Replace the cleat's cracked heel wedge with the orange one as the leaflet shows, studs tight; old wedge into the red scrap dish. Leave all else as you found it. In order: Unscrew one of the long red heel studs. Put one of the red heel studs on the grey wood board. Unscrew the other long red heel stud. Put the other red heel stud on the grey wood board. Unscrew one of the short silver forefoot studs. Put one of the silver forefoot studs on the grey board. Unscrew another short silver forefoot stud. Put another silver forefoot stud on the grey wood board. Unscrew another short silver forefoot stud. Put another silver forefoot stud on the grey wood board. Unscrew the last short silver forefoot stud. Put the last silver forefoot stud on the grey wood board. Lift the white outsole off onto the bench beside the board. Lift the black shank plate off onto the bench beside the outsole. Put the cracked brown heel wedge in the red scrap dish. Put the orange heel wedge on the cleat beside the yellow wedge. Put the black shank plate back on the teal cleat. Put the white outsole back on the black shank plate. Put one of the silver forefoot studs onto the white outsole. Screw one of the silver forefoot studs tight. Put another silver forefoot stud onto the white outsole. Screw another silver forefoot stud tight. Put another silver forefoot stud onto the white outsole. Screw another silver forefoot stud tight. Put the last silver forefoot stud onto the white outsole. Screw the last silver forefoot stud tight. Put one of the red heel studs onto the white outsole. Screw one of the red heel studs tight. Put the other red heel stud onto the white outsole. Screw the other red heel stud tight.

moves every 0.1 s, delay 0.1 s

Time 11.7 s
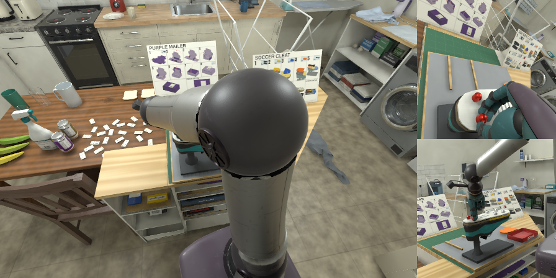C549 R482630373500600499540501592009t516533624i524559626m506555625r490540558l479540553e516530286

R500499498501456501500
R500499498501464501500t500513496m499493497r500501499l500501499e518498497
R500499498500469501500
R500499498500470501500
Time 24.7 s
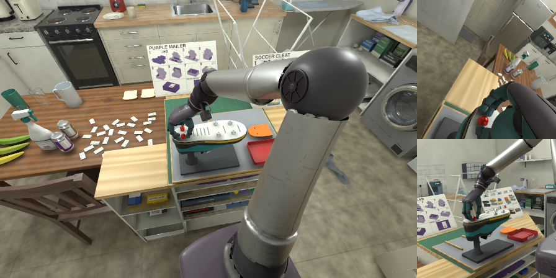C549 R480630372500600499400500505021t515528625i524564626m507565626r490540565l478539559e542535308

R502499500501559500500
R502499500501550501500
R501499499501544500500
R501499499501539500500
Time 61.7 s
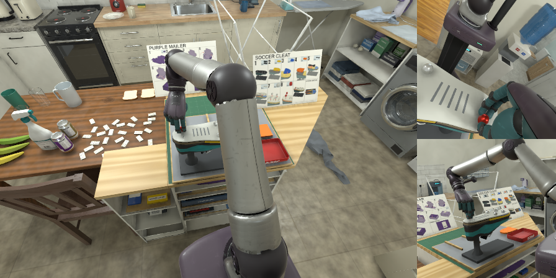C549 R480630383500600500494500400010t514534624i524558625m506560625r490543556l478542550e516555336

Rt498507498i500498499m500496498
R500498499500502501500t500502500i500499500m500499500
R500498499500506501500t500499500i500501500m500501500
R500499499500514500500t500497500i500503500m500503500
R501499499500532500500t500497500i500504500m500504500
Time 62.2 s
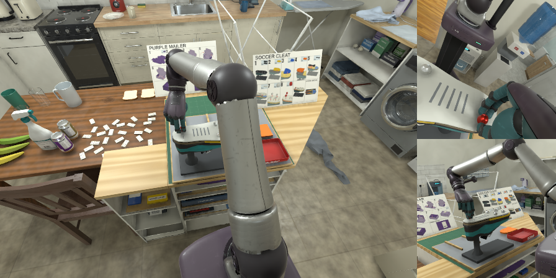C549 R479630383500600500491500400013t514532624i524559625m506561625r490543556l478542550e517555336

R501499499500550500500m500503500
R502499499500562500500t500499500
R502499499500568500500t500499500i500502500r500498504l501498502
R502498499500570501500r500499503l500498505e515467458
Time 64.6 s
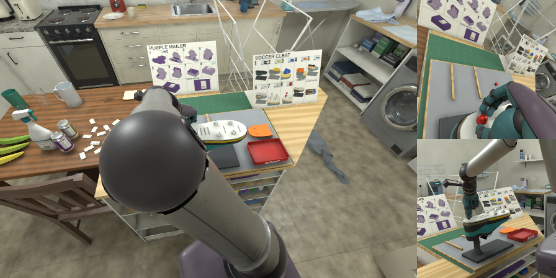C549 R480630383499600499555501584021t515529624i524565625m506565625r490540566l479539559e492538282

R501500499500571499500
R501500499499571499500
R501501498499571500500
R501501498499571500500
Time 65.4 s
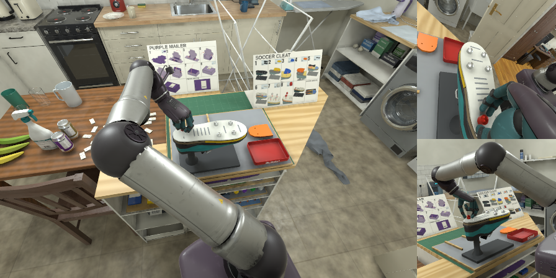C549 R480629383501600501587500450021t515529624i524565625m506565625r490540566l479539559e467566306

hold
hold
hold
R502500500t500504500i500495500m500496500
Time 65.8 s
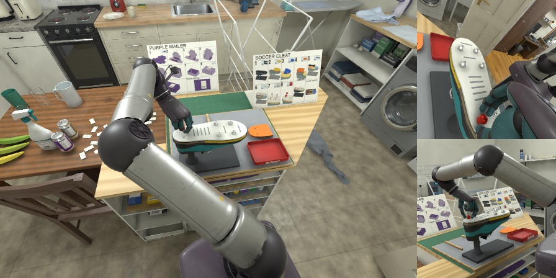C549 R480629383500600500582500443021t515529624i524565625m506565625r490540566l479539559e468568310

R502500500
Rt500504500i500495500m500496500
Rt500499500i500495500m500495500
R502500500500499500500i500495500
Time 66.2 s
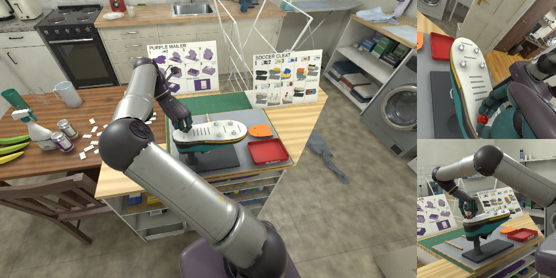C549 R480630383500600500582500443014t515532624i524560625m506561625r490540566l479539559e468568310

R502500500500498500500i500495500m500498500
R501500500500493500500t500502500i499499500
R501499499500486500500t500507499i499498499m500498499r500500499l500500499
R500499499500468500500t501511497i499496498m500495498r500500497l500500497
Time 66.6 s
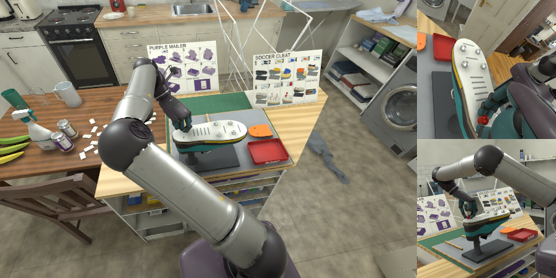C549 R480630383500600500585500447013t515531624i524557626m506560626r490540566l479539559e468568310

R501499499500451501500t500508498i499496498m500496498
R501499499501438501500t500508498i499495499m500495498r500500497
R501498499501432500500t500509498m500494498r500500497l501501497
R501498499501430499500t500510497i499494498m500494498
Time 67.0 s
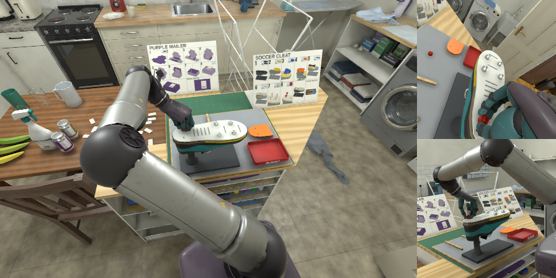C549 R480630384499600500600501496010t516532624i524556626m506559625r490540563l479539556e468561299

R501499498501429499500t500511497r500500497
R501499498501429499500r500500497l500500498
R501499498501429500500t499512496l500500498
R501499498500429500500r499501498
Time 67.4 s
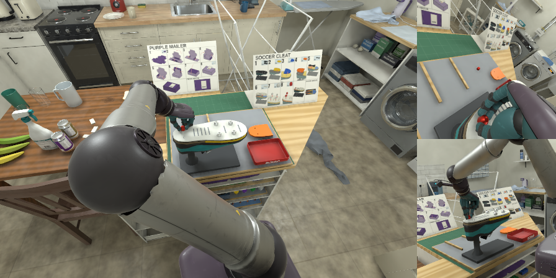C549 R480630384500600499566501575010t517532624i524556625m506558625r491540559l479540553e485543282

R501500498500430500500
R501500498501439501500r500501498l500501499
R502499498502449501500
R502499498502458501500
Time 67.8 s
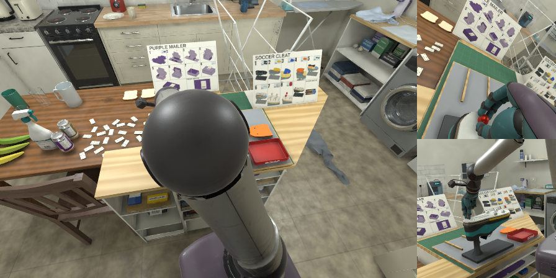C549 R479630383500600498508502600009t517533624i524556625m506558625r490541557l479540552e502534284

R502499498501461501500t498511497r499501499l500501499
R503499499501463501500
R503499499501464501500
R503499499501464500500
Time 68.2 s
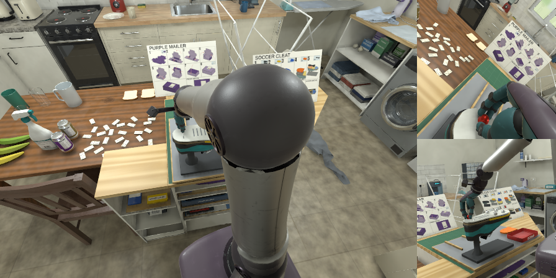C549 R479630383500600499464501593009t516533624i524556625m506559625r490542556l478541551e517531289

R503499499500462501500
R503499499500457501500
R502499500500452502500e513507529
R502499500500445502500t497509497m500493497r500501500
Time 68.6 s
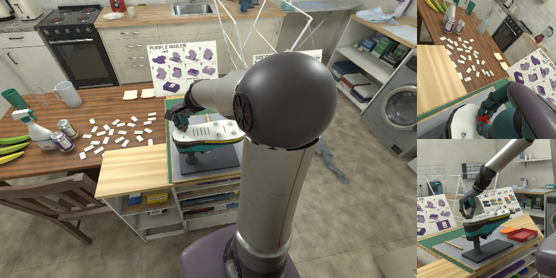C549 R479630383501600499423502564009t516534624i524556625m506559626r490542556l478542551e525531297

R502499500500439502500
R502499500500433502500
R503499500500431502500
R503499500499429502500
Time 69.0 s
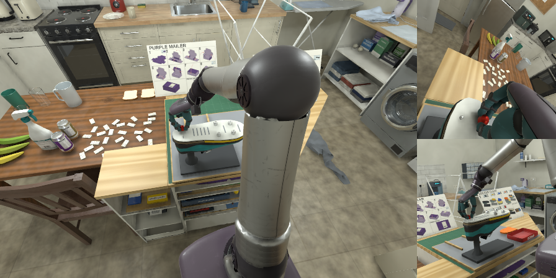C549 R479630383501600500400501509010t515533624i524556625m506558625r490543556l478542551e527535307

R503499501499429501500
R503499501499429501500
R502499501499430500500e483535547
R502499501499430500500
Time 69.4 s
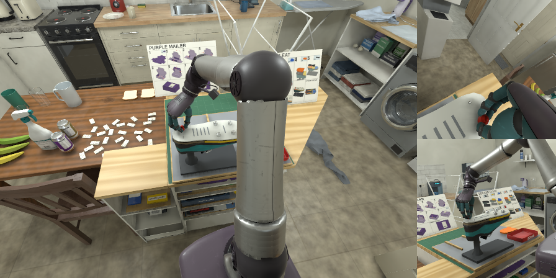C549 R479630383500600501424500435009t515533624i524556625m506558625r490543556l478542551e527544325

R502499501499430500500
R501499501499443500500
R501499501499464500500
R501499500
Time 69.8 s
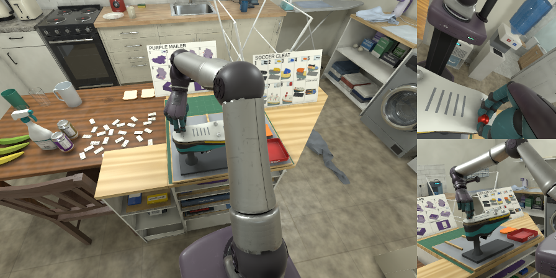C549 R480630383499600500485500401009t515533624i524556625m506559625r490543556l478542551e520554336

hold
hold
hold
Rt499507498i499497499m500495498
R500499499500501500500t500502500i500499500m500499500
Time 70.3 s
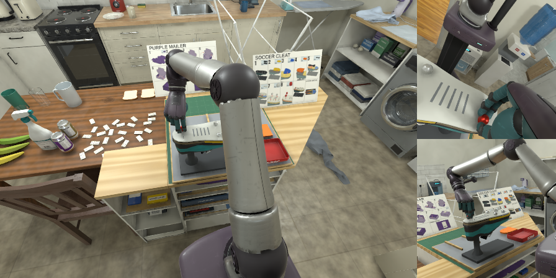C549 R480630383500600500494500400009t515533624i524556625m506559625r490543556l478542551e518555337

R500498499500506500500t500499500i500501500m500501500
R500499499500514500500t500497500i500503500m500503500
R501499499500532500500t500496500i500504500m500505500
R501499499500550500500e517481482
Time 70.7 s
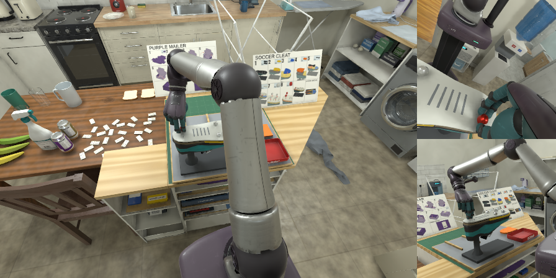C549 R479630383500600500485500401014t516531624i525559626m506561626r490543556l478542551e519555337

R502499499500564500500t500499500i500502500
R502498499500570500500i500504500r500500503l500499503
R502498499500572500500i499504500r500499504
R502499499500572501500r500498507l501498506
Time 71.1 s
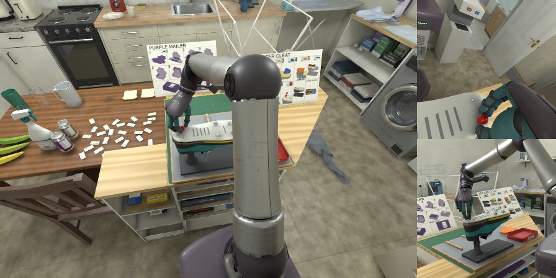C549 R479630383501600500426500433020t516529624i525563626m506565626r490542558l478541552e525547329

R501499499500573501500m500500499l500499504
R502499499500573501500r500501503l500500503
R502499499500573500500r500500502l500500502
R502499499501571500500r500500502
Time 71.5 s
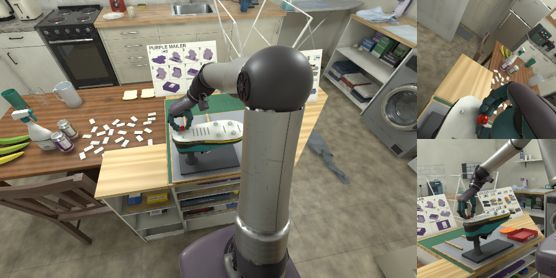C549 R479630383500600499400500507021t516529624i524565626m506565625r490541563l478540557e528537313

R502499499501563500500r500499502
R502499499501553500500l501500501
R501499499501546500500r500499501
R500499499501542500500l501500501
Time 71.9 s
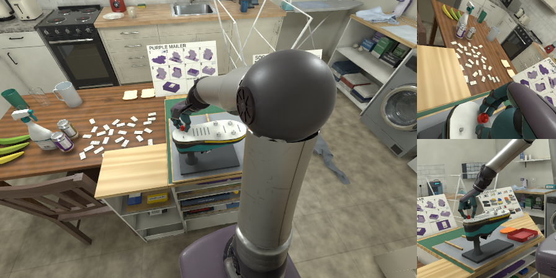C549 R480630383501600498428502569021t516529624i524565626m506565625r490541565l479539559e526531298

R500498499502539500500
R500498499502537500500
R500498499501536500500
R500498500501538500500e463504482
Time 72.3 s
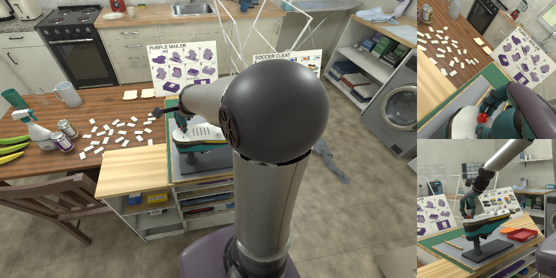C549 R480630383500600499464501593021t516529624i524565626m506565625r490540566l479539559e520530290

R500499500501541499500
R500498500501545499500
R501497500501551499500
R502497500501560499500
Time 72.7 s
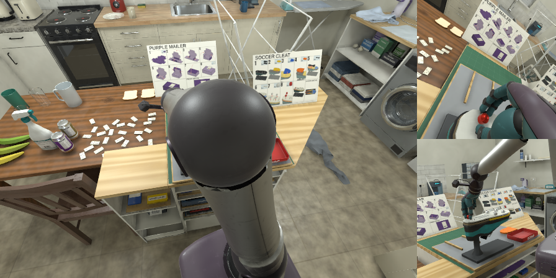C549 R479630383499600498510502599021t516529624i524565626m506565625r490540566l479539559e508532285

R502497500501566498500
R501498500501570498500
R500499499500572498500
R500500498500572499500
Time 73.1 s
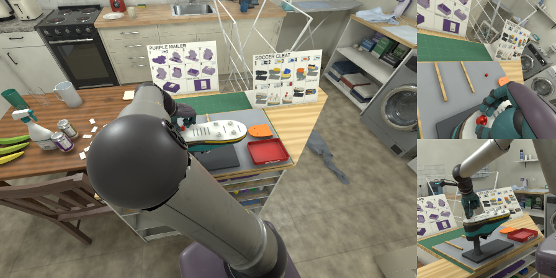C549 R480629384499600500574501568021t515529624i524565626m506565625r490540566l479539559e487541283

R501501498499573500500
R501501498499572500500
R501501498498560500500
R500501498498538500500
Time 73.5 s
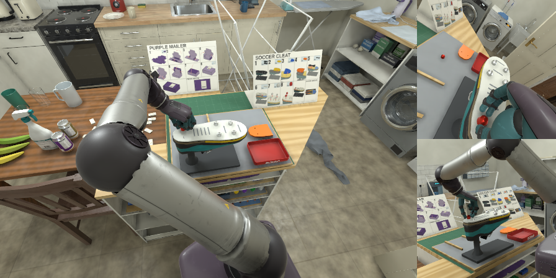C549 R480629384499600502600501493021t515529624i524565626m506565625r490540566l479539559e471556295

hold
hold
R501500498499502500500
hold
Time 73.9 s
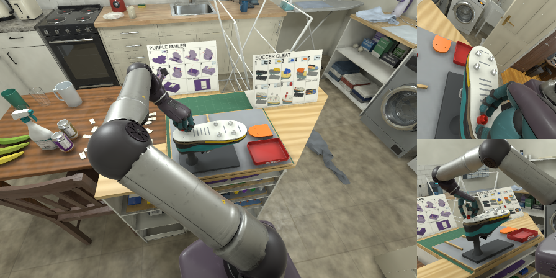C549 R480629383500600500595500470021t515529624i524565626m506565625r490540566l479539559e469562303

hold
R502500500t500505500i500494500m500496500
hold
Ri500494499m500496500
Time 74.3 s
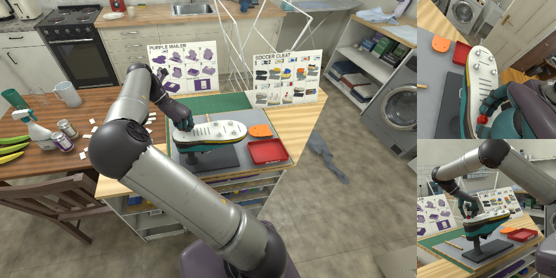C549 R480630383500600500595500470017t516531624i524562626m506563625r490540566l479539559e469562303

Rt500499500i500493500m500496501
Ri500494500m500496501
R502499500500498501500i500500499m500495500
R501499500500493501500t500506499i499499499m500499499
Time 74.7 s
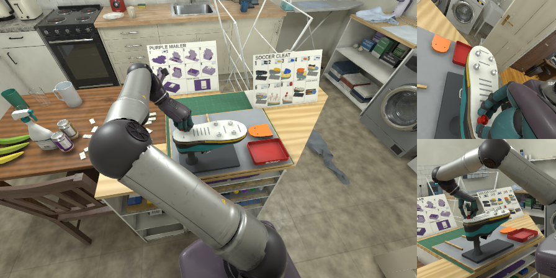C549 R480630383500600500595500470013t515530625i524557626m506558626r490540566l479539559e469562303

R500500500500485500500t501512497i499498498m500498498r500501498l500500498
R500500499500468500500i499496499r500500497
R501499499500450500500t500508498l500500497
R502499499500437500500m499495498r500500497
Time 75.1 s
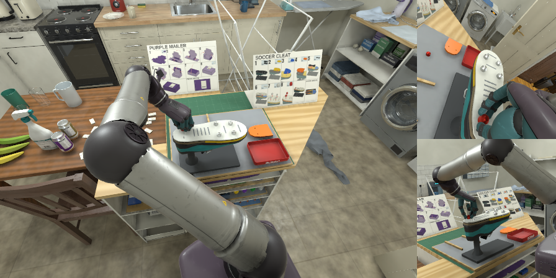C549 R480630383500600500600500491011t516533624i524557625m507560626r490540564l479539557e470560300

R502499499501431500500t500508498i499495499r500500497l501501498
R501499498501428500500t500510497i499495498m500495497r500500497l501501498
R501499498501428500500t500512496r500500497l501501498
R501499498501427500500t499512496m500496498l500500498
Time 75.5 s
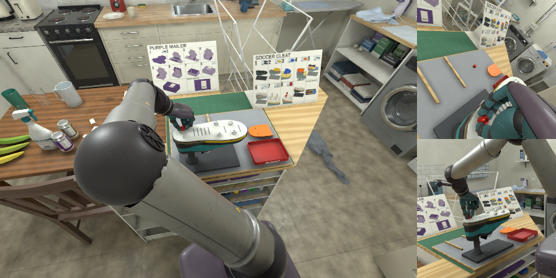C549 R480630384499600499578501562010t517532624i524556625m506558625r490540561l479540555e480546286

R501500498501429500500r500501497l500500498
R502499498501438500500t498511497l500500498
R502499498501448500500
R502499498501455501500
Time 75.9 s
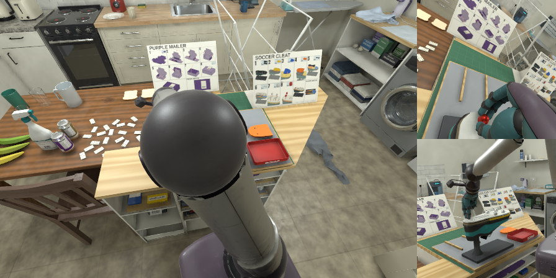C549 R479630383500600499514501599010t517533624i524557625m506559625r490541558l479540552e501534284

R502499498501459501500r500501499l500501499
R503499499501461501500
R503499499501462501500
R503499500501463501500t498509497r499501499
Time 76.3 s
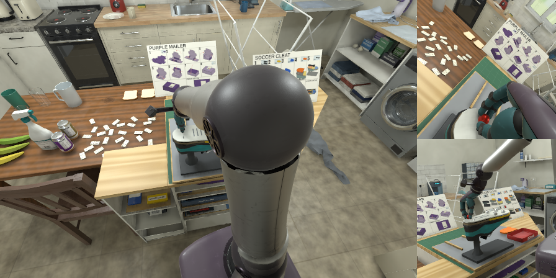C549 R479630383500600499468501595009t516534624i524557625m506559625r490542557l478541551e516531288

R503499500500461501500
R503499500500458501500
R502499500500455502500
R502499500500449502500
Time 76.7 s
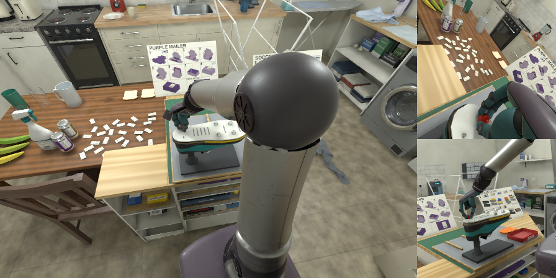C549 R479630383502600499430502572009t516534624i524557625m506560625r490542556l478542551e525531294

R502499500500441502500e509514543
R502499500500434502500
R502499500500430502500
R502499500499428502500
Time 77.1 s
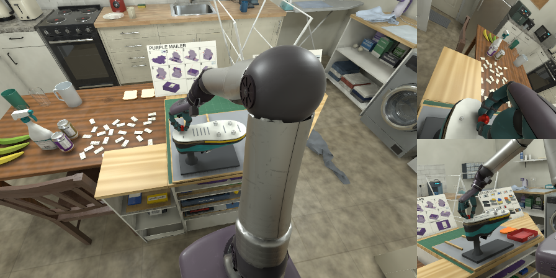C549 R479630383501600500401501514010t516533624i524557625m506559625r490542556l478542551e528534306

R503499500499427502500t497510497r500501499
R502499501499428501500
R502499501499428501500
R502499501499428500500
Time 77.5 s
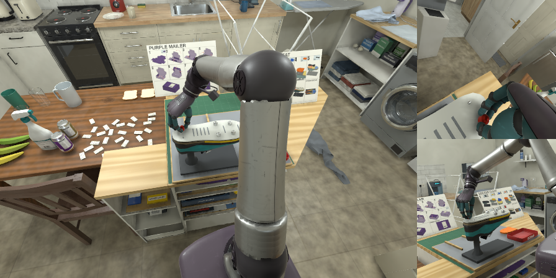C549 R479630383500600501428501431010t515533624i524557625m506559625r490543556l478542551e527546328

R502499500499428500500e472533535
R501499500499440499500
R500499500498462499500m500493497
hold
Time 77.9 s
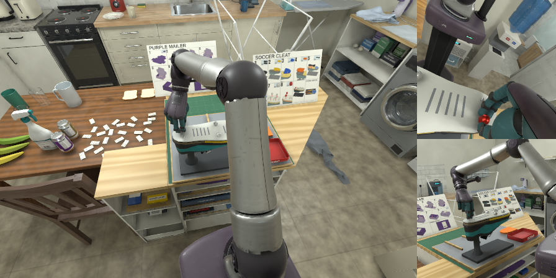C549 R480630383499600501484501401010t514534624i524557625m506560625r490543556l478542551e521553335

R501499499499493500500
hold
hold
Rt500506499i499498500m500495498
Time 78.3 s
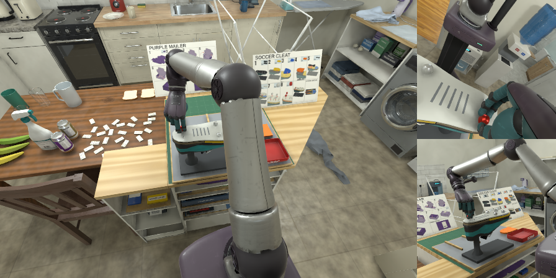C549 R480630383499600500494500400010t514533624i524556625m506560625r490543556l478542551e519555337

hold
Rt500507498
R501498499i500497499r500500501
R501497499
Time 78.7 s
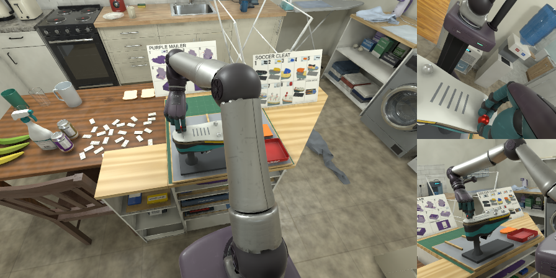C549 R480630383500600500494500400011t514533624i523557626m506560625r490543556l478542551e519555337

R501494499500501500500
R501488499500505500500
R503483501500510500500
R512481508500518500500
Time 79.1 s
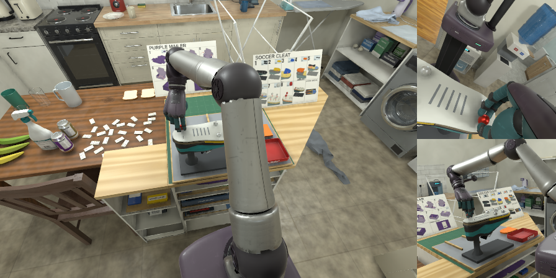C549 R480627383499600500492500400010t514533624i524556625m506560625r490543557l478542551e519555337

R523482518500526500500
R538487531500535500500
R550493543500542500500t501507498
R559497550500546500500
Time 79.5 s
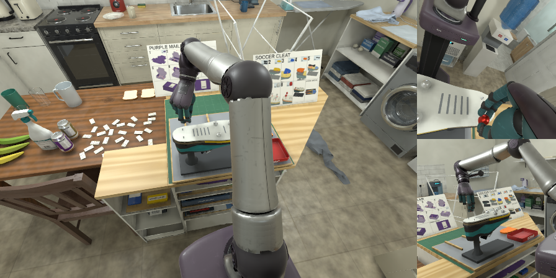C549 R487622390500600500462500407010t514533624i524556625m506560625r490543557l478542551e524554336

R563500554500548500500
R565503555500550500500t501508498i499497499m500494497
R565509554500550500500t501510498m500493497r500500499
R561521551500548500500t501511497i499496498
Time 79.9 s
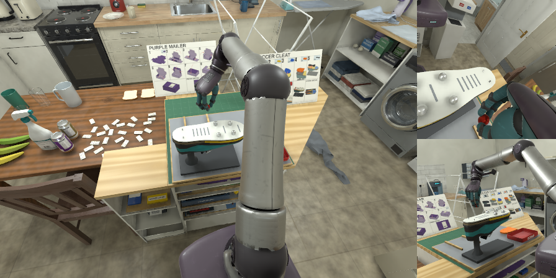C549 R507623407500600499420499440010t515533624i524556625m507560625r490543557l478542551e535558340

R556536547501544500500
R545553538501537500500
R534567528501530500500m499493497
R522577518501522499500e510523514
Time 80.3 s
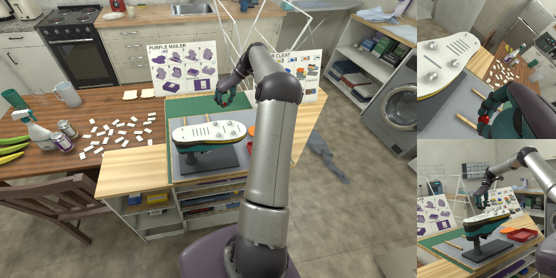C549 R524635422499600499401499484010t515533624i524556625m507560625r490543556l478541551e544564344

R514582511501517499500e507526515
R510582507501513499500e505529516
R507579505501511500500
R505568503501507500500
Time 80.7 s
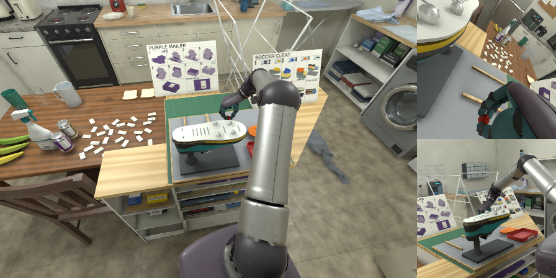C549 R529660427500600499400500504010t515533624i524556625m506560625r490543556l478541551e548572349

R502555501501505500500
R501539500
R500526499t501509497i499497499
R500514498t501507498i499498500m500495498
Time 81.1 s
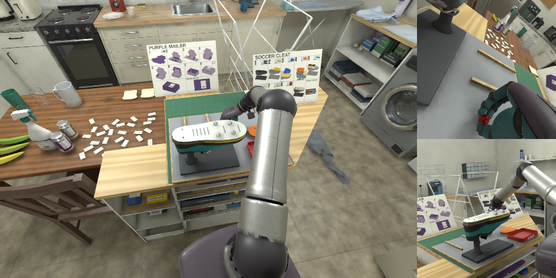C549 R530678428499600499401499510010t515533624i524556625m506560625r490543556l478541551e550581353

hold
Rt500507498i499497499
hold
R500500499
